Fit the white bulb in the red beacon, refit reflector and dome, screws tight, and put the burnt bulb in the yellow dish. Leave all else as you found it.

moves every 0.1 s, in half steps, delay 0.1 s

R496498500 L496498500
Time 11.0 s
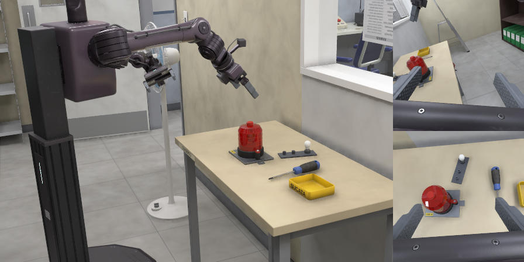C519 R541611669553577534543510410110e441557605 L460625780522517404408536485110e368572842

R496494500 L496496500
R498486500e506490500 L498488500e504490500
R498476502e506476500 L498476500e504478500
R498466502e504464500 L498466500e504468500
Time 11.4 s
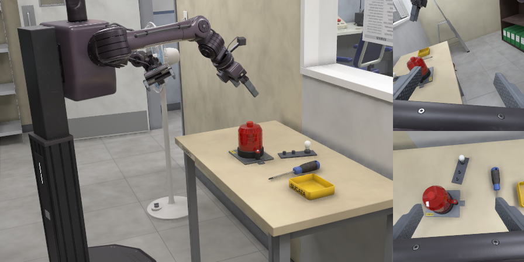C519 R541608669553578534543510410110e441554605 L460622780522517404408536485110e368570842

R496458500e504462500 L496458500e502464500
R496448500e504460500 L496448500e500458500
R496448500e506460500 L496450502e500458500
R496452500e506458500 L496454502e502458500
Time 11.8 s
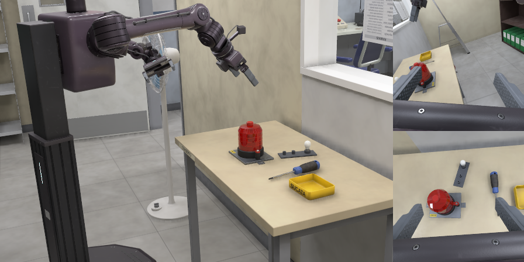C519 R541597669553577534543510410110e441545605 L459611780522517404408536485110e367560842

R498456502e506456500 L498458502e504458500
R498456502e504456500 L498456500e504458500
R496458500e504460500 L498458500e502462500
R496458500e504460500 L496460500e502462500
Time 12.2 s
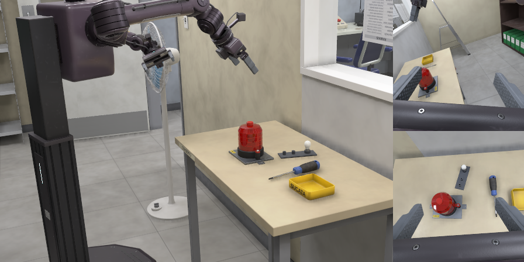C519 R541588669553578534543510410110e441536605 L460602780522517404408536485110e367551842

R496460500e504460500 L496462500e504462500
R496460500e504460500 L496460500e504460500
R498458500e504460500 L498458502e504460500
R498462500e506462500 L496462502e504464500
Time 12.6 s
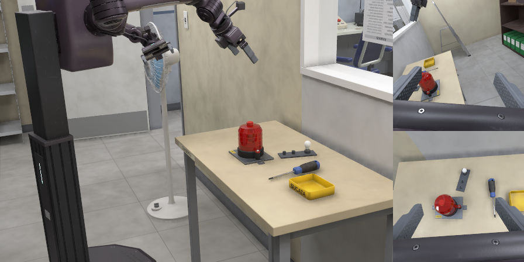C519 R541579669553578534543510410110e441527605 L460593780522517404408536485110e367542842

R496458500e504462500 L496460500e502462500
R496458502e504462500 L498458500e502462500
R496462502e506464500 L496462500e504466500
R496460500e506462500 L496462500e502464500
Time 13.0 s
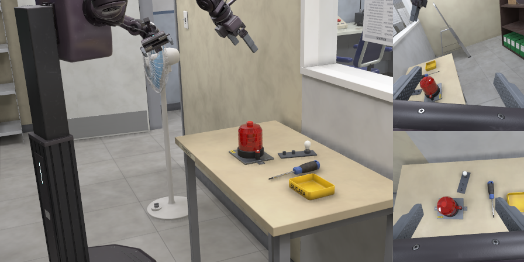C519 R541571669553578534543510410110e441518605 L460585780522517404408536485110e367533842

R496458500e504458500 L496458502e504460500
R496460500e504458500 L496460502e504460500
R496468500e506460500 L496468500e508464499
R498478500e506472500 L498480500e508476499
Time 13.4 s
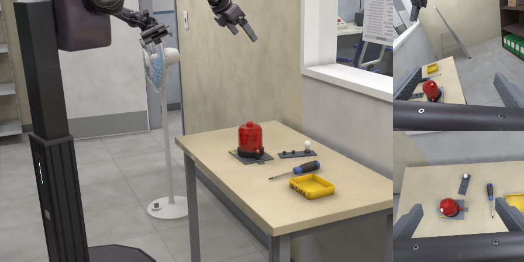C519 R541563669553578534543510410110e441511605 L459577780522517404408536485110e367526842

R498488502 L498492500
hold
hold
hold
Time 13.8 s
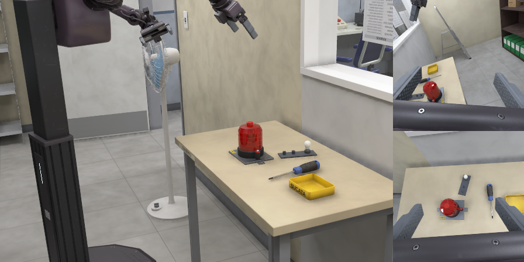C519 R541561669553578534543510410110e441508605 L460576780522517404408536485110e368523842

hold
hold
R496498500 B501497500
B502492499
B504485497
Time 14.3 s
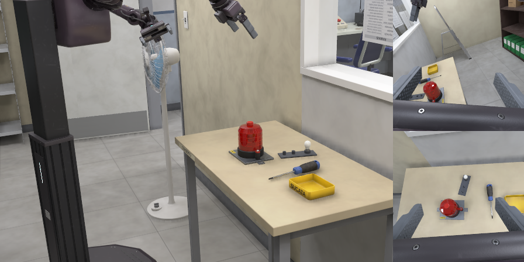C519 R542561669553577534543510410110e441508605 L460575780522517404408536485110e368523841

B506478496
B508472495
B509467494
B510462494
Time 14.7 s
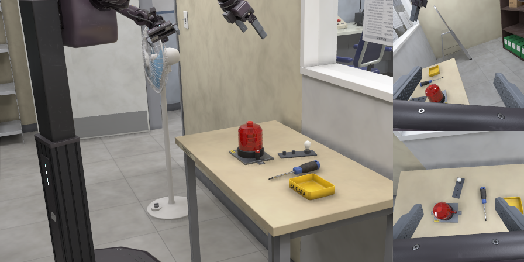C519 R550561660554578533542510410110e448508598 L470575773521517404408536486110e377523836

B511457493
B512453492
B513449491
B514446491
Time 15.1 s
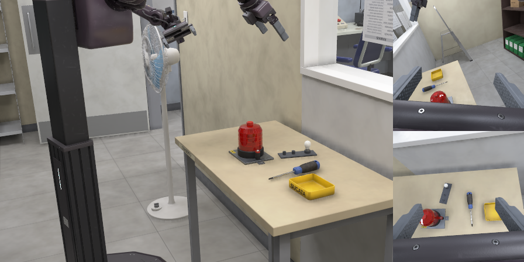C519 R564561644554578532540510409110e460508585 L487575758519517403407536488110e395523824

B515444491
B516443490
B516441490
B516441490
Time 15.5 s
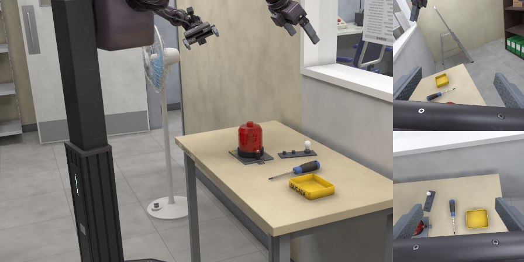C519 R584561622555578531537510408110e477508567 L509575738516517403407536491110e419523808

B515441490
B515442490
B515444491
B514447491
